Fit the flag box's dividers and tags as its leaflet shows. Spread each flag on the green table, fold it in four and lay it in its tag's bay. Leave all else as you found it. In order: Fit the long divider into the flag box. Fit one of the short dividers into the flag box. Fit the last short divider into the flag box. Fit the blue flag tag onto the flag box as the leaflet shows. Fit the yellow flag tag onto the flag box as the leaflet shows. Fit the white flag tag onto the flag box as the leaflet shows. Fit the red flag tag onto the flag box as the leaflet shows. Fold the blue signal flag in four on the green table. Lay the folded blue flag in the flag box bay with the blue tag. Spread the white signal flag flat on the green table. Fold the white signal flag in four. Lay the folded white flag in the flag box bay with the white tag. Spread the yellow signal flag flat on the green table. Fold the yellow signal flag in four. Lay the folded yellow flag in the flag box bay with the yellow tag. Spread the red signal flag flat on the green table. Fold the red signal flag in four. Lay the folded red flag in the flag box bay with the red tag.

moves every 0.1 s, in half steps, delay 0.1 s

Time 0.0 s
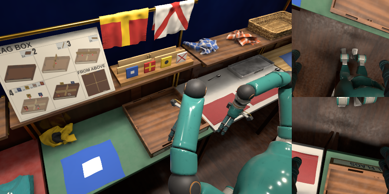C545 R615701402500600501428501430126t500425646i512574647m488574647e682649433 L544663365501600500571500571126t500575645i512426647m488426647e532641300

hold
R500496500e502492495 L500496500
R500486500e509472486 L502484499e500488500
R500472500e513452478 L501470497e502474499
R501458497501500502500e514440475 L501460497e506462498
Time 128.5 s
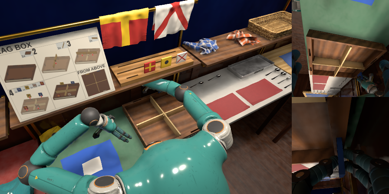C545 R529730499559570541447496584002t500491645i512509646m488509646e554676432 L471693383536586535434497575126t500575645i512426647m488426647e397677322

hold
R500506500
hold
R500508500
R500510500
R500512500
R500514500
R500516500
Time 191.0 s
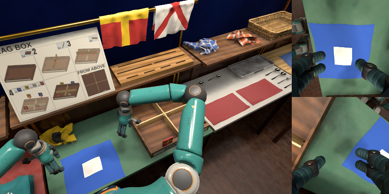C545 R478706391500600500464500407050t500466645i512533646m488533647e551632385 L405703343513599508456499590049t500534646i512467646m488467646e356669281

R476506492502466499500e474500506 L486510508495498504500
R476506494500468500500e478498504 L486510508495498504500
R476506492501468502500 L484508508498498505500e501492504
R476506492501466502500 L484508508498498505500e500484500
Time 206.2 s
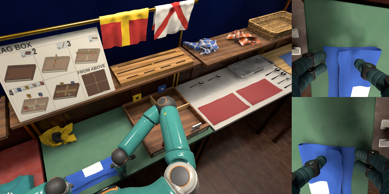C545 R469745358488597521548525416046t500468645i512531646m488530647e526656390 L412745325488597521452475584045t500532645i512469647m488470646e357688270

hold
R502500499 L500500500
hold
hold
R499500503497500499500t500504500i500496500m500496500 L499498503497500499500t500496500i500504500m500504500
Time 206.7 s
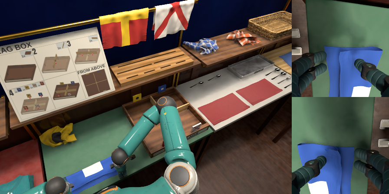C545 R469745357488597521548524416046t500468645i512531646m488530647e526656390 L412745325488597521452476584045t500532645i512469647m488470646e357688270

R497498503495500498500t500512500i500489500m500488500 Lt500488500i500512500m500512500
R495496504494500496500t500512500i500489500m500488500 L498496505495500498500t500488500i500512500
R496494506494500496500t500511500i500489500m500489500 L498496505492500497500t500488500i500511500m500511500
R496494506492500497500t500504499i500497499m500497499 L497494508492500495500t500494498i500505499m500505499
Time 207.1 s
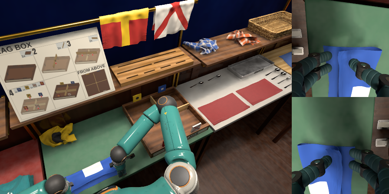C545 R468744358491598517548520415022t500480646i512520646m488519647e527654390 L411744326490598517451480585021t500520645i512481647m488481647e357687271

R496494506492500497500t500512495i500491497m500490497 L497496508492500495500t500498500i500503500m500502500
R495494508492500497500t500502500i500499500m500499500 L497494508492500495500t500494498i500505498m500505498
R495494508492500495500t500508497i500494498m500493498 L497494508493500494500t500486495i500511496m500511496
R494496507492500495500t500497503i500501502m500502502 L497496508494500496500t500499500i500501500m500501500
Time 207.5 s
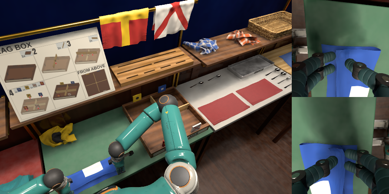C545 R468743360494599511549513414010t500487644i512515645m488513645e527652390 L411743328494599511451487586006t500511643i512488645m488488644e357685273

R494496507492500497500t500502500i500498500m500498500 L495498508492500497500t500496498i500504499m500504499
R492498514492500497500t500508497i500493498m500493498 L494498513492500495500t500507504i500495503m500495503
R488500520492500495500t500497501i500500501m500502501 L492500518492500495500i500496502
R485504521492500495500 L491502521492500497500
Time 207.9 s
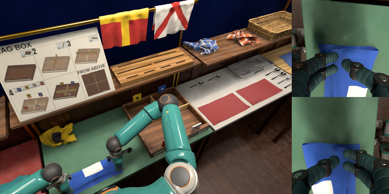C545 R466743362498600505549506413002t500491643i512511645m488510645e527652390 L410743330497600505450494587010t500514645i512487646m488486646e358684275

R484504519492500497500i500504502 L489504521492500497500
R488508518495500498500 L490508519494500496500t500501500
R491512514495500498500 L493512516495500498500
R495516508 L497518508
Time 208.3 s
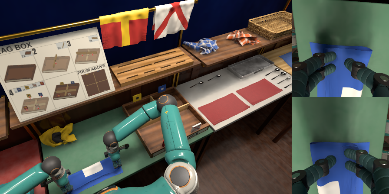C545 R463745366500600500549500413014t500484645i512514647m488515647e526653390 L408744334500600500450500587013t500516646i512485647m488485647e359685278

R497518503 L499520503
R500518500 L500518500
R500514500 L500512500
L500508500
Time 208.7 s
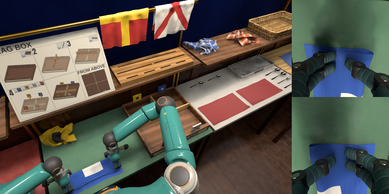C545 R463748366500600500549500413014t500484645i512515647m488515647e525656390 L408748334500600500450500587013t500516646i512485647m488485647e359686278

R500502500
hold
hold
Ri500501500
R501502502
hold
Rm500500499
Ri500501501
R500502500 L500502500
hold
Rm500500501
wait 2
Lm500500499
hold
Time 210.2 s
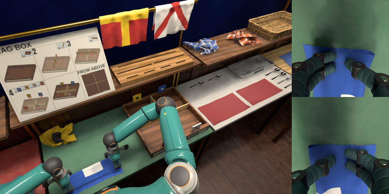C545 R463748366500600500549500413014t500484645i512515646m488515647e525656390 L408748334500600500450500587013t500516646i512486647m488485646e359687278

Li500499501
Ri500502501
Lm500500501
Rt500492500i500511501m500509500 L500502500t500509500i500489501m500492501
R501502497t500483500i500522500m500520499 L501502497t500517500i500478500m500483501
R504502494t500478500i500532499m500530498 L502502495t500522500i500467499m500474500
R503502492i500531498m500528497 L503502492i500469498m500475499
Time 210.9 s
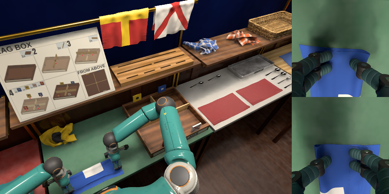C545 R463748366500600500549500413045t500470646i512531646m488532646e526656390 L408748334500600500450500587042t500530646i512470646m488471647e359687277

R504502494t500488500i500524498m500512500 L503502492t500512499i500476497m500480498
R504502494t500491500i500515498m500499501 L504502494t500510499i500489498m500486498
R504500494t500499500i500505500m500498502 L503500497i500506501m500497500
R504500494t500509499i500490501m500495500 L502500495t500501500i500512502m500506501
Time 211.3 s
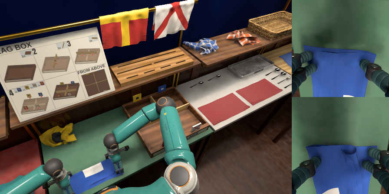C545 R464749364500600500549500413073t500458645i512554645m488543646e526656390 L409749333500600500450500587074t500543645i512450645m488452645e359687277

R502502495t500519497i500481501m500490499 L502502495t500498501i500511502m500508502
R502502495t500498500i500492501m500497500 L504502494t500497501m500507501
R502502493t500492501i500495501 L504502494i500502500m500502500
R504504494t500506500i500495501m500494500 L504504494t500490499i500507500m500507500
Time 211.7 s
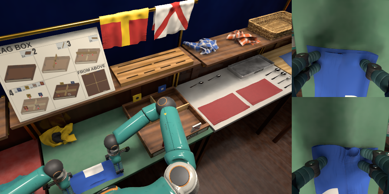C545 R465749363500600500549500413059t500464645i512541646m488538646e526656390 L409749331499600500450500587063t500541646i512460646m488460647e359687276

R504504494t500518497i500490500m500488499 L504502494t500484497i500511499m500511499
R504504494t500515498i500493500m500492500 L504502494t500488498m500509499
R502504495m500496500 L502502495t500493499i500507499m500507499
R502502495t500501501i500496500m500498500 L502502495t500498501i500505500m500504500
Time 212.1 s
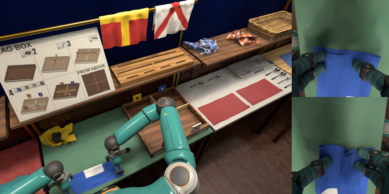C545 R465749362500600500549500413036t500479643i512534646m488529646e526657390 L410749330499600500450500587039t500527644i512470645m488469646e359687276

R502502495 L502502495i500503501
R503502497i500499500 Lt500500501
Rt500500501 L501502497
hold
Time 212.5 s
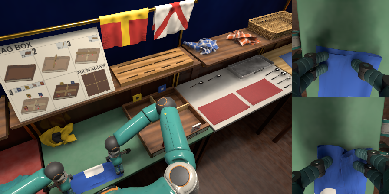C545 R466749361500600500549500413034t500479644i512531646m488528646e526657390 L411749329499600500450500587036t500527645i512474646m488472646e359687275

Rt500499501 Lm500500501
Rm500500501
Lt500500501
R502496499t500498501i500501501m500501501 L500496500t500501500i500498500m500499500
R500484500t500492501i500503501m500505500 L500484500499502498500t500506501i500494501m500495501
R498466501t500486500i500505500m500508500 L500466504t500510500i500490500m500491500
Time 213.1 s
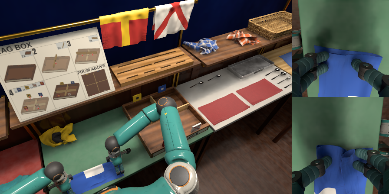C545 R466748361500600500549500413038t500476646i512533647m488529647e527656390 L411747329500600500451500587040t500528645i512472646m488471646e359687275

R496452501t500485500i500505500m500509500 L497450508t500511500i500490500m500491500
R493448505 L496444512
R491446510 L496446517
R490446513 L493448522
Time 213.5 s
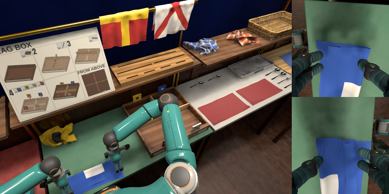C545 R465737362500600500549500413059t500461646i512537647m488537647e528649390 L410736332500600500451500587059t500539645i512463646m488463646e358681278

R486446514 L493448526
R486448514 L493450526
R484448513e498466494 L495450526
R485456512 L494456524
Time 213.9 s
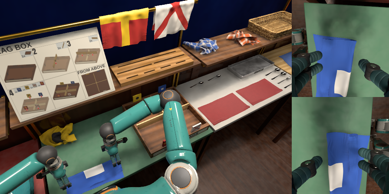C545 R462725365500600500549500413060t500461646i512537647m488538647e529643389 L408725337500600500451500587059t500539645i512462646m488462646e358675282

R490466508 L496466519
R496480506 L497480510
hold
hold
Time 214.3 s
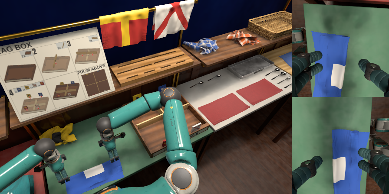C545 R460720366500600500549500413060t500461646i512537647m488538647e529640389 L408720340500600500451500587059t500539645i512462646m488462646e358673285

hold
R501512502t500509500i500492500m500491500 L499512503t500492500i500508500m500508500
R502526506500502500500t500512500i500488500m500488500 L497526503500502500500t500488500i500512500m500512500
R505540507500504500500t500512500i500488500m500488500 L495540504500504500500t500488500i500512500m500512500
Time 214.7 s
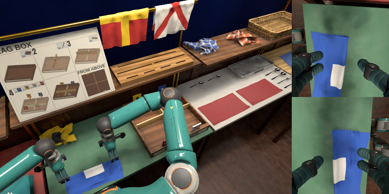C545 R461723367500600500549500413047t500468646i512532647m488531647e528641389 L408723340500600500452500588047t500533645i512468646m488468647e359674284

R505548509500504500500t500503499i500497499m500497499 L493548505500504500500t500499500i500501500m500501500
R505552509500504500500t500513497i500491498m500490498 L493552505500504500500t500492498i500506499m500506499
R505554509500504500500t500502500i500498500m500498500 L495554504500504500500t500497500i500503500m500503500
R505552509500504500500t500511497i500491498m500491498e497524503 L496552506500504500500t500496500i500504500m500505500
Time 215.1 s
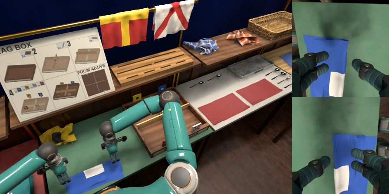C545 R462734369501600500546500411027t500478644i512523646m488522646e528648390 L406734341500600499454501589032t500525645i512475646m488475646e359679283

R505552509t500499501i500499501m500500501 L495552504t500498500i500502500m500502500
R505552507500502500500t500505499i500496499m500496499 L497552503500502500500t500487496i500510497m500510497
R503550503t500496502i500502501m500502501 L498550501t500498500i500502500m500502500
R503540501 L498540501t500492498i500506499m500507499
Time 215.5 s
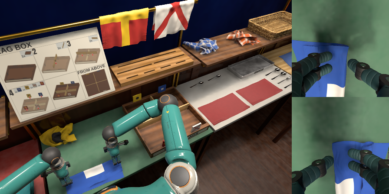C545 R463745370501600499545499411022t500481644i512520646m488520646e527654390 L406745342501600499456501590019t500517643i512481645m488482645e361685282

R500528500 L499528498t500506503i500497502m500496502
R500514500 L500514500t500505502
hold
R500500500 Lm500498500
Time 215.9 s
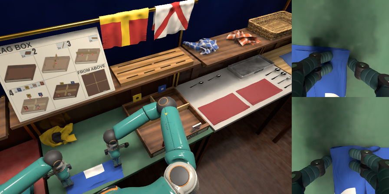C545 R463748370500600500545499411027t500477645i512522646m488522646e527656390 L406748342500600499456501590027t500523646i512479646m488478647e361686282

Li500498500
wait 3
R497498499
hold
Li500499501
hold
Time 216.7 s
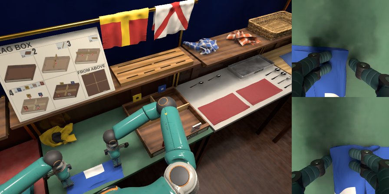C545 R462748370500600500545499411027t500477645i512522646m488522646e526656390 L406748342500600499456501590027t500523646i512478647m488478647e361686282

hold
R500502500
R500504500 L500502500
R500504500 L500504500
R500504500 Li500498500
R500506500 L500504500
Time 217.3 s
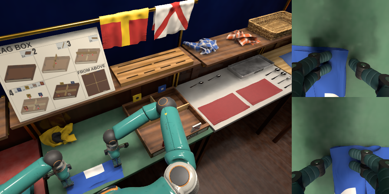C545 R462749370500600500545499411027t500477645i512522646m488522646e526657390 L406749342500600499456501590027t500523646i512478647m488478647e361686282

hold
Ri500501501
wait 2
Rt500505500i500497501m500496500 Lt500495500i500504501m500505500
hold
R501502502t500505500i500496501 Lt500495500i500504500
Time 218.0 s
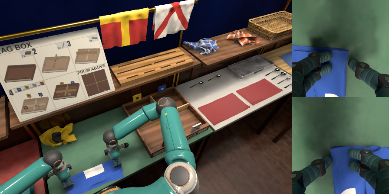C545 R462749370501600499545499411022t500480646i512520646m488519646e526657390 L406749342500600499456501590021t500519646i512480647m488481647e361687282

Rt500505500i500496500m500496500 Lt500495500i500505500m500505500
Rt500505500i500495500m500496500 Lt500495500i500505500m500505500
Rt500505500i500495500m500496500 Lt500495500m500505500
Rt500505500m500496500 Lt500495500i500504500m500505500
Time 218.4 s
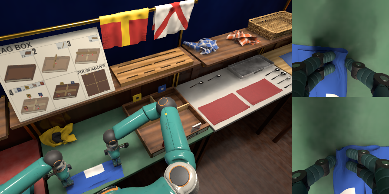C545 R462749370501600499545499411012t500486646i512515646m488515646e526657390 L406749342501600499456501590010t500513646i512485646m488486647e361687282

R501504502t500505500i500496500m500496500 Lt500495500i500504500m500505500
Rt500506500i500496500m500495500 Lt500494499i500504500m500506499
Rt500506499i500496500m500495500 Lt500493499i500505500m500507499
Rt500506499i500496500m500495500 Lt500493499i500505500m500507499
